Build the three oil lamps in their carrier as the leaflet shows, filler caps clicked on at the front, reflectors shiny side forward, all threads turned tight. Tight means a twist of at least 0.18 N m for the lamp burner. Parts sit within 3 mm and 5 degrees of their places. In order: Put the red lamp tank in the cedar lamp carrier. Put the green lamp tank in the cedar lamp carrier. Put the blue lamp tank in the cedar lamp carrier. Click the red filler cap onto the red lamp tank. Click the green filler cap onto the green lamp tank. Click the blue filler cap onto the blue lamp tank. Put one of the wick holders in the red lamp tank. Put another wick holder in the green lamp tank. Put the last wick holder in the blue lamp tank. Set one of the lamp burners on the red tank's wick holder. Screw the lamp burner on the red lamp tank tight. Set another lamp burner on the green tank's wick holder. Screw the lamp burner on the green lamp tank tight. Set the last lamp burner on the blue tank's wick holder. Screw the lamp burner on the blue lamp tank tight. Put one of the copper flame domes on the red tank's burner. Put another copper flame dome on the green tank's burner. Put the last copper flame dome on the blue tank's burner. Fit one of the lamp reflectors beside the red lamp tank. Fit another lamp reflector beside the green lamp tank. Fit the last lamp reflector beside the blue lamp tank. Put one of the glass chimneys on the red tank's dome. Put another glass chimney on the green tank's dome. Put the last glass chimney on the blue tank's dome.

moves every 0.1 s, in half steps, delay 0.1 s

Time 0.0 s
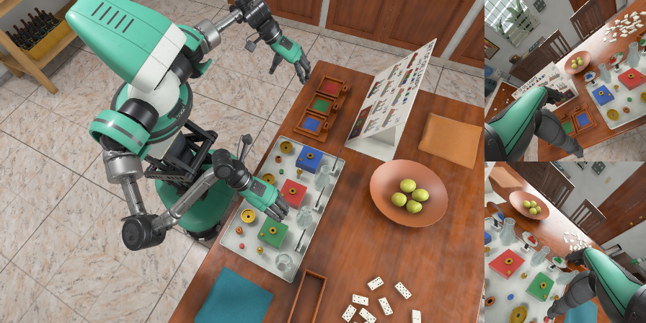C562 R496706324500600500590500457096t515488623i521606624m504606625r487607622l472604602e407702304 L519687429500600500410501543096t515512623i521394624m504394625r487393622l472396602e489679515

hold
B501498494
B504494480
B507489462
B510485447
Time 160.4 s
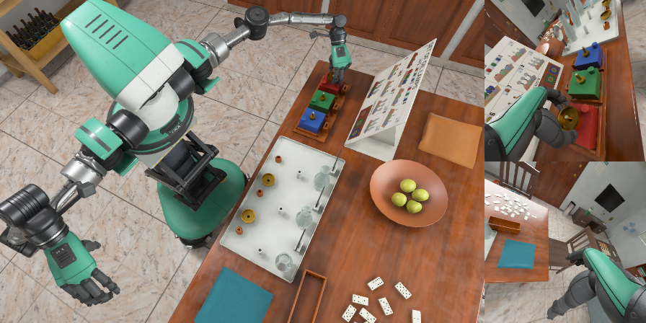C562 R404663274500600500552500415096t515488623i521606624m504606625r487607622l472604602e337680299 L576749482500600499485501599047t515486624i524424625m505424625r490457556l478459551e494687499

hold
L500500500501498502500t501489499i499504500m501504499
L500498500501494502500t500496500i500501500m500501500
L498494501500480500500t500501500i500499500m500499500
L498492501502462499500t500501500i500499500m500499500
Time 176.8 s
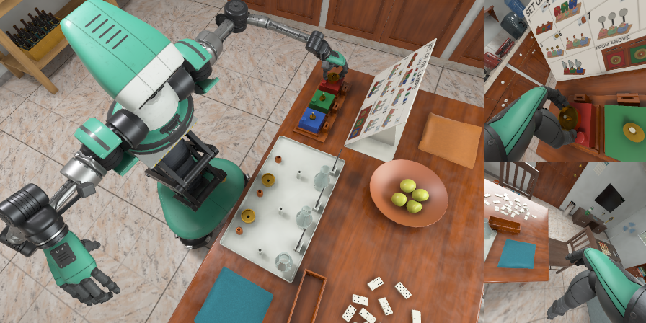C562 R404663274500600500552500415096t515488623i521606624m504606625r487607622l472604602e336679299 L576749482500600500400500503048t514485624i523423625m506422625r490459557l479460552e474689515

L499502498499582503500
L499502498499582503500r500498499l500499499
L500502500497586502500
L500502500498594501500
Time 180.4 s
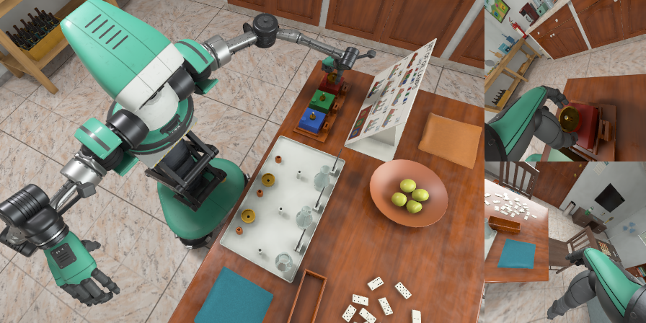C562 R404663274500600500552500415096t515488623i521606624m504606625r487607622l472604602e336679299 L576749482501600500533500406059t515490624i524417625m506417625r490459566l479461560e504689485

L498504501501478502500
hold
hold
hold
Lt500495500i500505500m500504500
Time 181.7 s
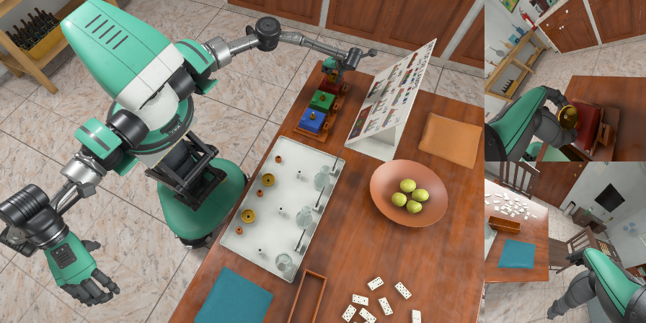C562 R404663274500600500552500415096t515488623i521606624m504606625r487607622l472604602e337679299 L575749482500600500524500403048t516484624i524422625m506422625r490459563l479461557e503689487

L501500502498600501500t500481497i499511499m500510498r500500497l501499498
L500500500498610501500l501499498
L500500500497610499500i499510499r500500497l500500498
L500500500497610499500l500500498
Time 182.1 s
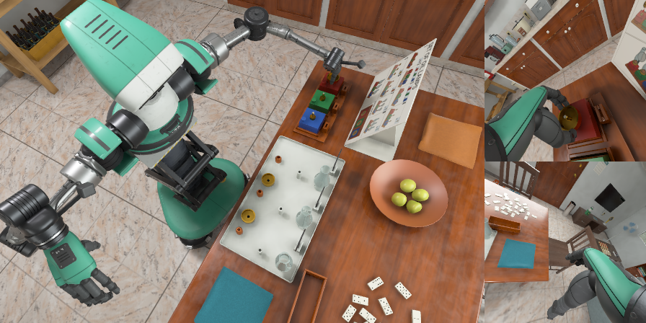C562 R404663274500600500552500415096t515488623i521606624m504606625r487607622l472604602e337679299 L576749483500600500453500412047t514485624i524423625m506422625r490460560l479460555e491688503

L500502500498612501500r500499497l500500498e425496561
L501502497498612501500
L501502497498610501500r499499498l500499498e439504538
L499502498497602499500
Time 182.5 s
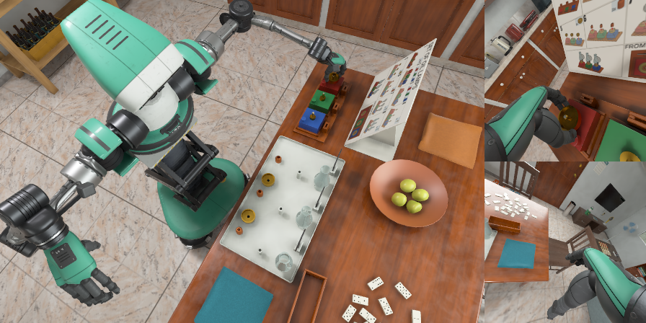C562 R404663274500600500552500415096t515488623i521606624m504606625r487607622l472604602e337680299 L576749482499600501404500472047t514484624i523423625m506422625r490459558l479459552e477687513

L499502498497592502500
L500502500498586501500t503481497r500499499l500499499
L500502500498584501500
L500502500498582501500
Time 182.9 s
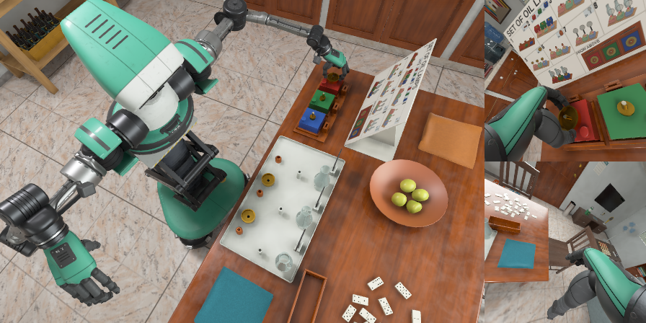C562 R404663274500600500552500415096t515488623i521606624m504606625r487607622l472604602e337679299 L576749482500600501404500527047t514485624i523423625m506422625r490458556l478458551e474687515

L501502497498576501500
L499502498498566501500
L499502498499558503500
L498502497501556502500t498480496r500499500
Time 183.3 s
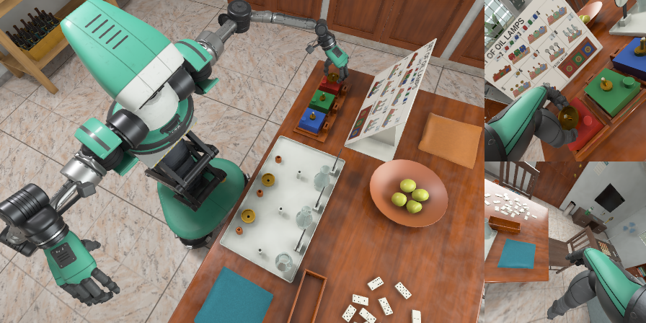C562 R404663274500600500552500415096t515488623i521606624m504606625r487607622l472604602e337680299 L576749482500600500432500573047t518485624i523423626m506423625r490458556l478458551e480689512

L498502497501556502500
L499500498500556500500t495480496m501507498
L500500500500540500500
L502500499500520500500t492480496i500508498
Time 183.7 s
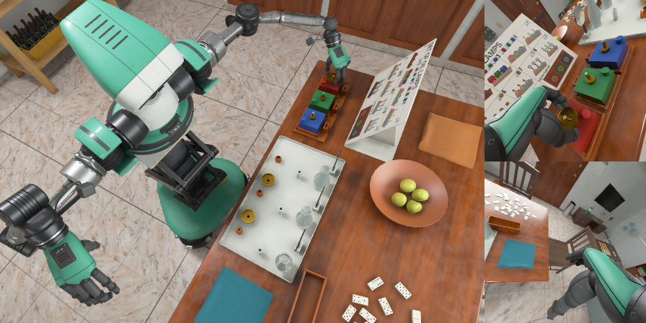C562 R404663274500600500552499415096t515488623i521606624m504606625r487607622l472604602e337680299 L575749482500600500458500591046t520485624i523424626m505424625r490457556l478458551e486688507

L501500497
Lt491480497i500507499
hold
L502500499500510500500t491480496
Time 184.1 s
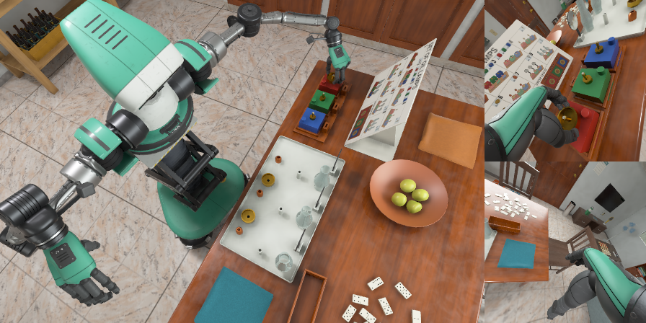C562 R404663274501600500552499415096t515488623i521606624m504606625r487607622l472604602e337679299 L575749482500600500462500593046t519485625i524425625m506423625r490457556l478458551e488688505

L503500498500522500500
L503500498500528500500
L503500498501530502500
L502500499501524502500t490480496i500507499m501508499
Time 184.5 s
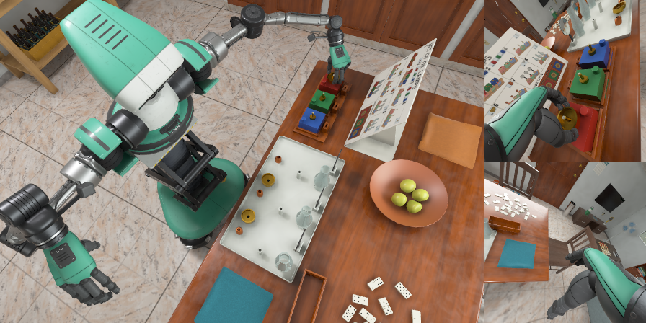C562 R404663274500600500552499415096t515488623i521606624m504606625r487607622l472604602e337680299 L575749482500600500478500597046t518485624i524425625m506423625r490457556l478458551e492688501

hold
hold
Lt494484497i500505499
L503500501t495493499i500502500m500504499
L503498501t500501500i500499500m500500499
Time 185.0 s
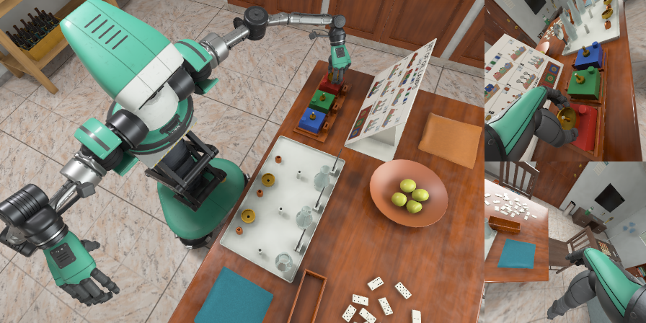C562 R404663274500600500552500415096t515488623i521606624m504606625r487607622l472604602e337680299 L575749482500600500482500598046t519484624i525425625m506422625r490457556l478458551e494688500

L502494499m500499500
L498482497t499501500i500498500m500498500
L494468490500498500500t499501500i500498500m500498500
L476468465500488500500t499503500i500496500m500496500
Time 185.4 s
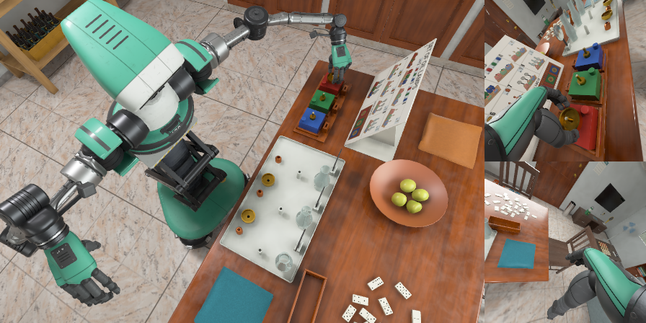C562 R404663274500600500552500415096t515488623i521606624m504606625r487607622l472604602e337679299 L575746481500600500482500598050t518487625i525423625m506420625r490457556l478458551e493688501

L459476438500480500500t498508500i499490500m500491500r500502503l500502504
L445488419500474500500t498512500i499486500m500488500r500503504l500501503
L441496410500470500500t498509500r500502506l501502506e435510548
L437504407500468500500t498505500l500500503e442510536
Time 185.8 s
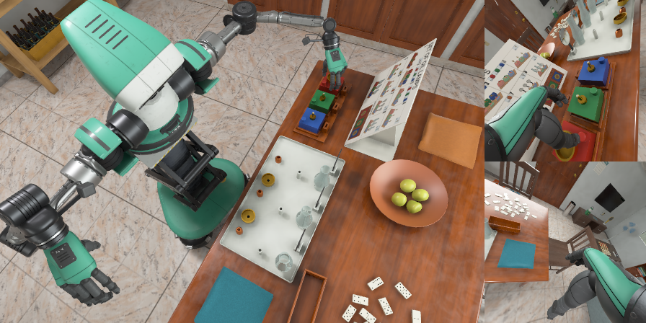C562 R404663274500600500552500415096t515488623i521606624m504606625r487607622l472604602e337679299 L566743469500600501468499595071t517496625i524411626m506410625r490460559l478459554e483688509

L438506404497470499500i500498500l500500503e453506527
L438506404497470499500r500500502l500500502e462498519
L436508405498470501500r500500502e477494512
L436508405498470501500r500500502e487494506
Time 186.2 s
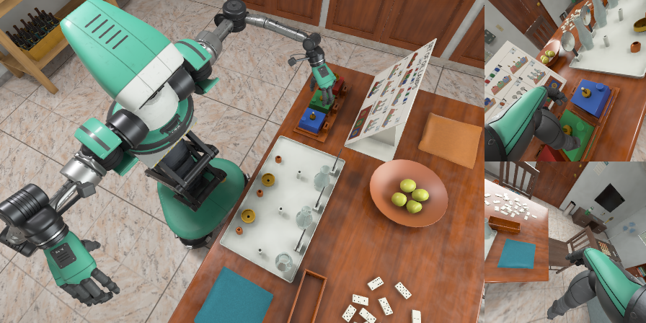C562 R404663274500600500552500415096t515488623i521606624m504606625r487607622l472604602e336679299 L554744450500600500448500586077t515499625i524407625m506407625r490460564l478460558e473689515

L440504403498468501500r500500502l501500501e502492499
L438510404500468500500e515496493
L438506404500470500500l500501501e524498490
L436506405498470501500l500501501
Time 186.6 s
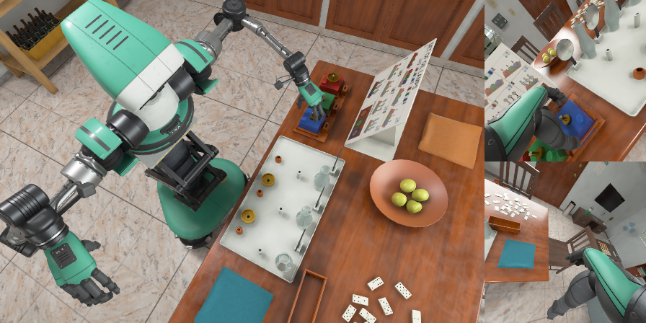C562 R404663274500600500552500415096t515488623i521606624m504606625r487607622l472604602e337680299 L541746430500600501431500572077t515499625i524407626m506407625r490460566l479460559e473688515

L439508406498468501500
L441506405500468500500
L441506405500468500500
L438506404500468500500
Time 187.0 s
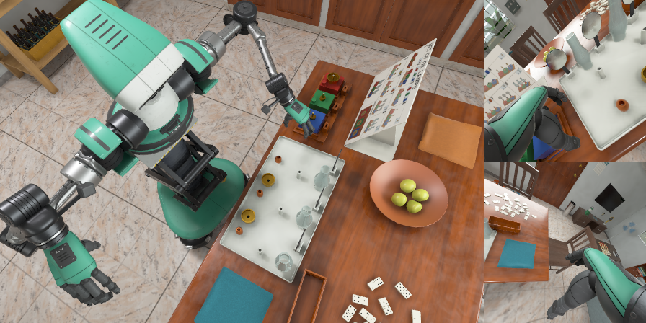C562 R404663274500600500552500415096t515488623i521606624m504606625r487607622l472604602e337680299 L527747412500600500417499556077t515499625i524407626m506407625r490460566l479461560e483688509

L438506404500468500500
L438506404500470500500e591502386
L439506406499470498500e582500364
L439508406499468498500
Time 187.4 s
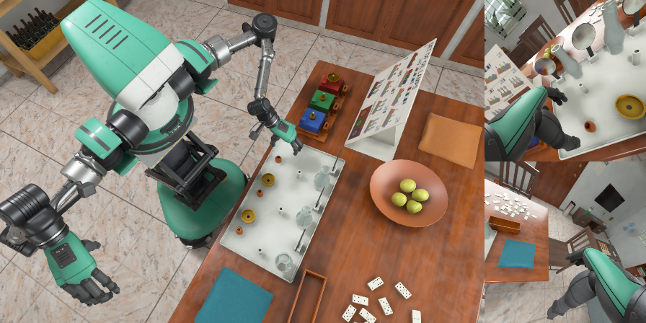C562 R404663274500600500552499415096t515488623i521606624m504606625r487607622l472604602e337680299 L513749390500600500406500534077t515499625i524407626m506407625r490460566l479461560e506688482

L439512406500468500500
L442518411501472502500
L448526421500476500500
L464534450500484500500e503520411
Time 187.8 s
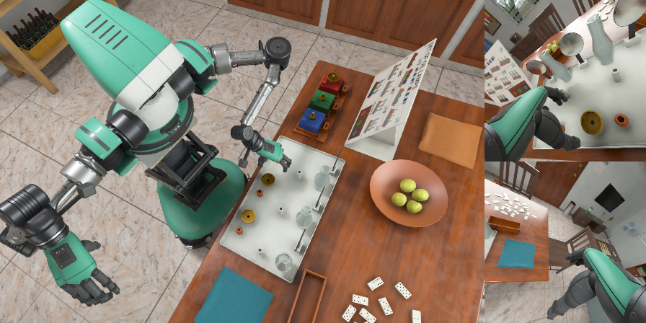C562 R404663274500600500552500415096t515488623i521606624m504606625r487607622l472604602e337679299 L501752372500600500401500514077t515499625i524407626m506407625r490460566l479461560e513693452

L482534476500492500500
L495522496
L498510501
hold
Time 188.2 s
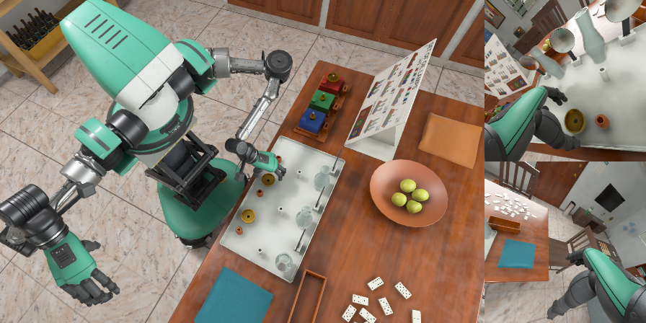C562 R404663274500600500552500415096t515488623i521606624m504606625r487607622l472604602e336679299 L499757369500600500401500510077t515499625i524407626m506407625r490460566l479461560e512695446

hold
hold
hold
hold
L500510500t500496500i500504500m500505500
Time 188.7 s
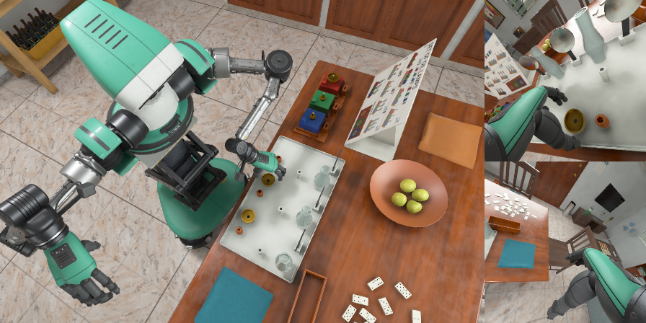C562 R404663274500600500552500415096t515488623i521606624m504606625r487607622l472604602e336679299 L499757369500600500401500510077t515499625i524407626m506407625r490460566l479461560e512695447

L500522500
L500528500i500504500m500505500
L500526500t500496500i500505500m500505500
L500520500m500505500
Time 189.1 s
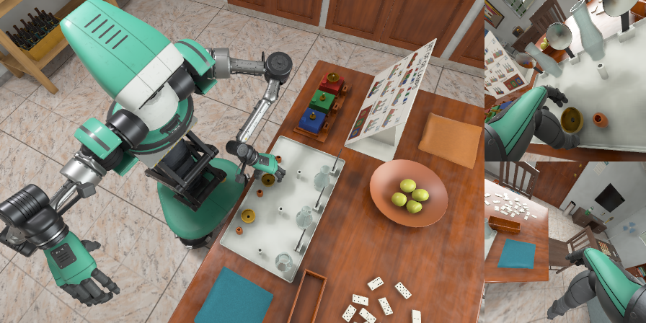C562 R404663274500600500552500415096t515488623i521606624m504606625r487607622l472604602e336679299 L499762369500600500401500510067t515495625i524413625m506414625r490460566l479461560e512697446

L500512500t500496500i500505500m500505500
Lt500497500i500505500m500505500
Lt500496500i500505500m500505500
Li500505500m500505500
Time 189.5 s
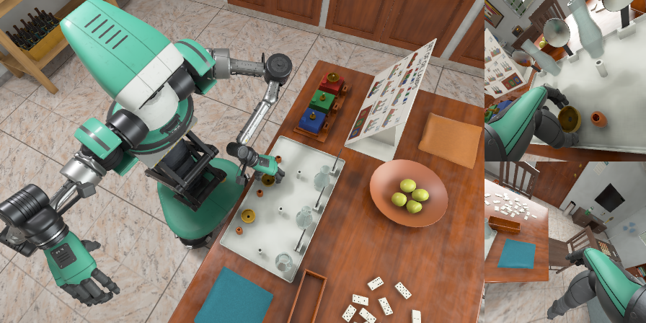C562 R404663274500600500552500415096t515488623i521606624m504606625r487607622l472604602e336679299 L499764369500600500401500510058t515491625i524418625m506419625r490460566l479461560e512698446

Lt500496500i500505500m500505500
Lt500496500i500505500m500505500
Lt500496500i500505500m501500500
Lt499500500i500501500m500501500
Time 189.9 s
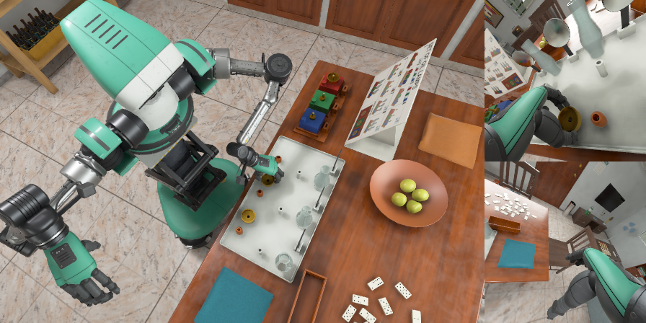C562 R404663274500600500552500415096t515488623i521606624m504606625r487607622l472604602e336679299 L499764369500600500401500510050t515489625i524424626m506424626r490460566l479461560e512698446

Lt500495499i500502499m500503499l500500499
Lt501490499i499504499m500506498r500500497l501500497
Lt501486498i499506499m500507498
Lt501487499r500500497l501499497
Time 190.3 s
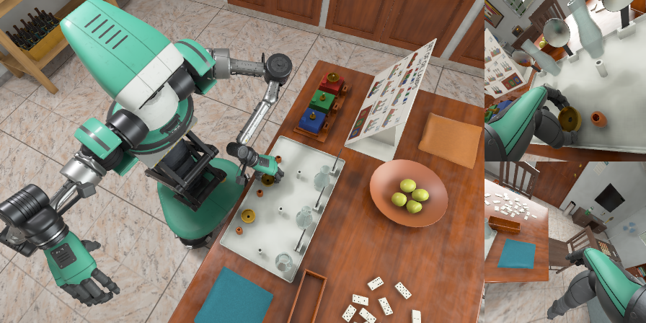C562 R404663274500600500552500415096t515488623i521606624m504606625r487607622l472604602e336679299 L499764369500600500401500510048t515487624i523424625m506424625r490460564l479461557e512698446

L500496500t501486499i500507500m500508499r500500497l501500497
L501492502500498500500l500500498
L505478508499494498500i499507499r500500497l500500498
L514466522500486500500
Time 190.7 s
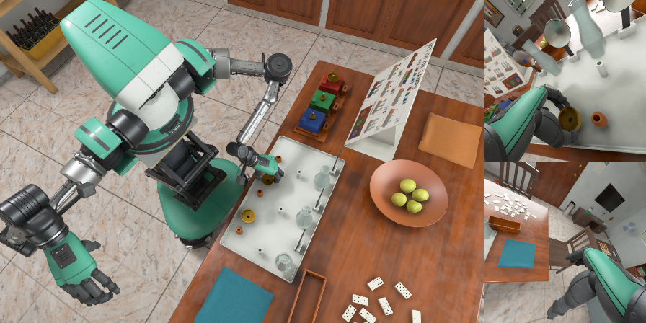C562 R404663274500600500552500415096t515488623i521606624m504606625r487607622l472604602e336679299 L499762370500600500400500509048t515487625i524425626m506425626r490460561l479461555e512697447

L531458546500472500500r500499497l500499498e503478536
L545456568500458500500e501478551
L555460581500448500500e498482560
L559466586502446499500i500506499r499499498l500499498e494486563
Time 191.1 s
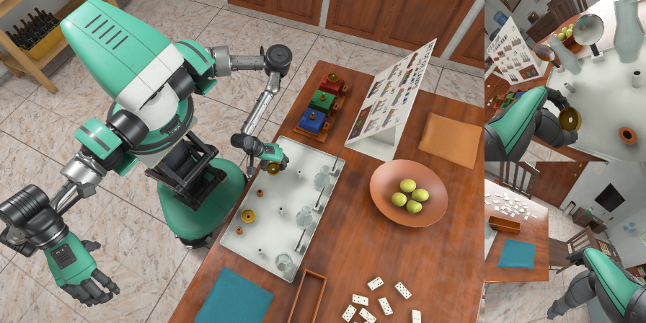C562 R404663274500600500552500415096t515488623i521606624m504606625r487607622l472604602e337679299 L507754382500600499402500482048t515488625i523425625m506425626r490459558l479460553e512694456

L560468588502444499500e492486562
L561470589502444499500e489488561
L561470589501444502500r500498499l500499499e485488563
L561472589501444502500e484490557
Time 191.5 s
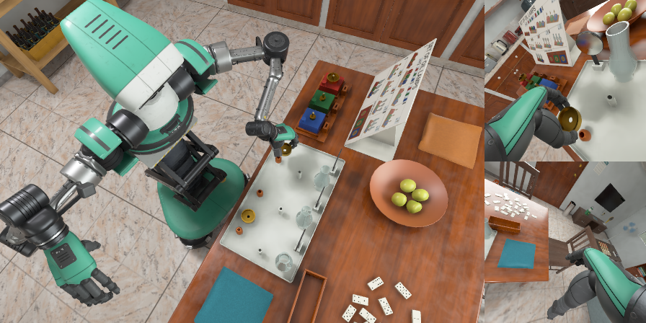C562 R404663274500600500552500415096t515488623i521606624m504606625r487607622l472604602e336679299 L518749397500600499413500450048t515488625i524425625m506425626r490458556l478459551e511692466

L561470589502444499500e482486551
L560470588502444499500e483476544
L560468588502444499500e483464541
L561470589502444499500e483460537
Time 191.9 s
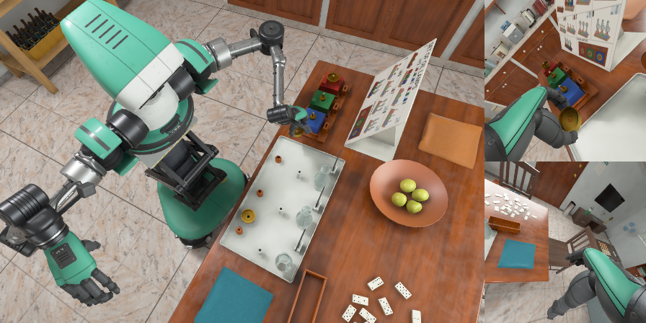C562 R404663274500600500552500415096t515488623i521606624m504606625r487607622l472604602e336679299 L533742417500600499443500418048t515488625i524425625m506425626r490457556l478458550e507686480

L561470589502446499500e482462532
L560468588502446499500e486462523
L558470589502444499500e487464517
Re505504497 L560470588502444499500e489468512
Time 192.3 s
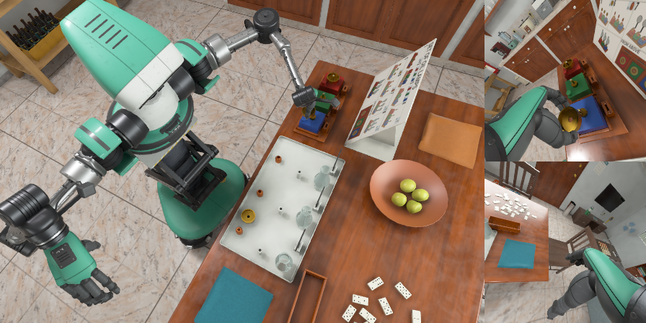C562 R404663274500600500552500415096t515488623i521606624m504606625r487607622l472604602e336679299 L544737433500600500474500403048t515488625i524425625m506425626r490457556l478458550e504680484

L562470588502444499500e492470505
R500504500501500502500e503502501 L560482588502446499500e497480499
Re503500498 L554494579502452499500e499486494
L544514567502460499500
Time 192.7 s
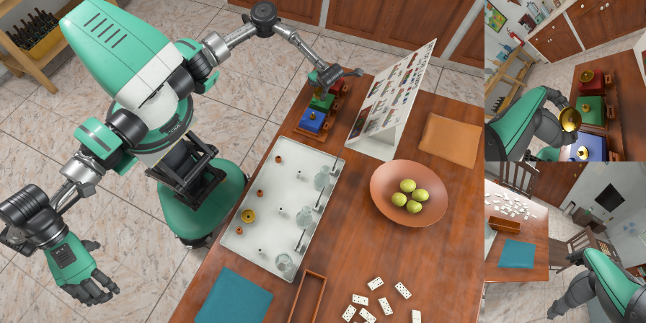C562 R404663274500600500552500415096t515488623i521606624m504606625r487607622l472604602e337679299 L558732453500600500517500401048t515488625i524425625m506425626r490457556l478458550e503674486

L527532542502474499500
L513536518500488500500
L502526503
hold
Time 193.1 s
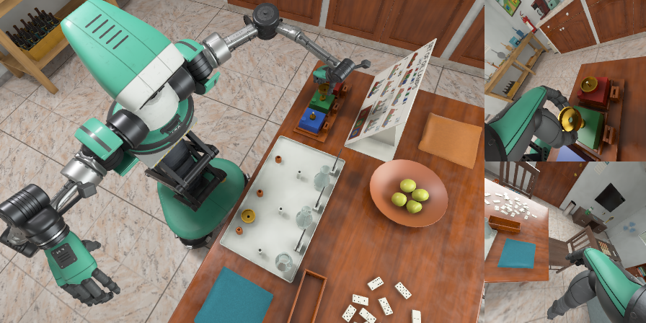C562 R404663274500600500552500415096t515488623i521606624m504606625r487607622l472604602e337680299 L562739458499600500529500404048t515488625i524425625m506425626r490457556l478458550e504676484

hold
L500500500
hold
Lt502485498m499507498
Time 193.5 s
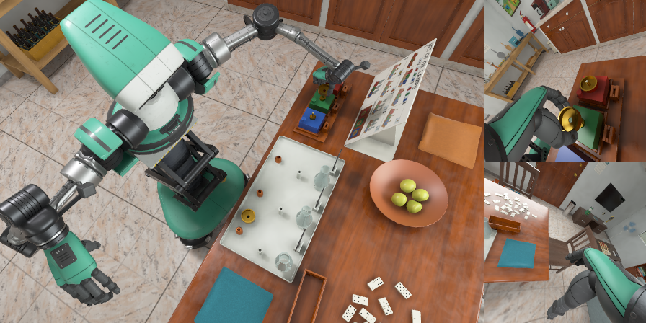C562 R404663274500600500552500415096t515488623i521606624m504606625r487607622l472604602e337680299 L562739458500600500529500404048t515488625i524425625m506425626r490457556l478458550e504676484

hold
hold
L499508503
L500516504499500503500
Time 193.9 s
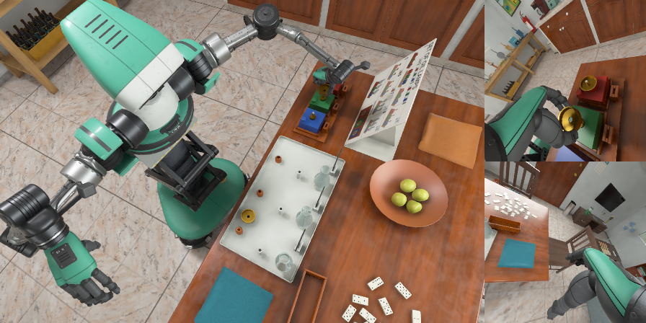C562 R404663274500600500552500415096t515488623i521606624m504606625r487607622l472604602e337680299 L562739458500600500529500404047t517487624i524425625m506425626r490457556l478458550e504676484

L500520504
L499518503498500501500
L498520501
L498520501t500486499
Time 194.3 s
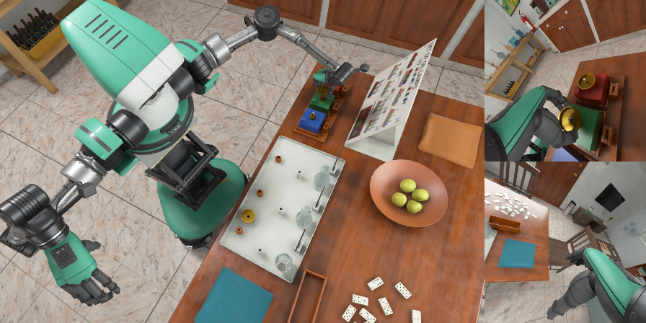C562 R404663274500600500552500415096t515488623i521606624m504606625r487607622l472604602e337680299 L562744459498600499529500404047t517487624i524425625m506425626r490457556l478458550e504677484

L499512498
hold
hold
hold
L500504500
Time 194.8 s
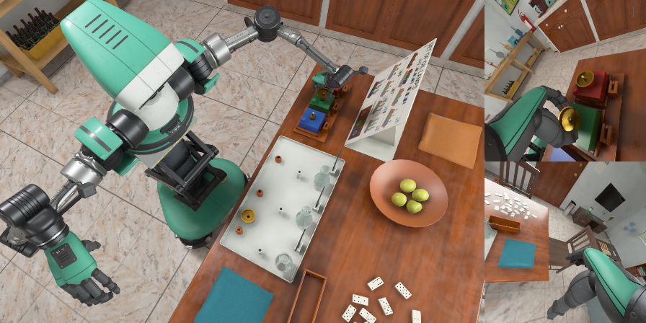C562 R404663274500600500552500415096t515488623i521606624m504606625r487607622l472604602e337680299 L562746459499600499529500404047t516487625i524425625m506425626r490457556l478458550e504678483

L501510502
L500514500
L500512500t499486498
L498508501
